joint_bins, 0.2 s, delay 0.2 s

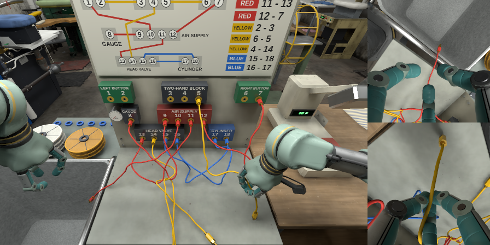R joints 66 51 -72 132 105 -111 -6, 406 -199 1022, 17 9 -98, -49 87 0, 0, tips 0 -4 148, 6 5 149, -6 5 148. L joints 88 70 -77 129 138 -131 -3, 373 358 1128, 5 13 -99, 34 93 14, 26, tips 0 21 146, 18 -10 146, -18 -11 146. Torso joints 490. Base. Head 0 40. Camera 110 0 1535, 76 0 -65, 0 -100 0

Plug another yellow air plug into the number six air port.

121 122 128 118 117 133 122 42 128 128 128 128 128 128 128 128 128 128 128 128 128 128 128 128 47 128 128 128 128 128 128 128 128 128 128 128 128 128 128 128
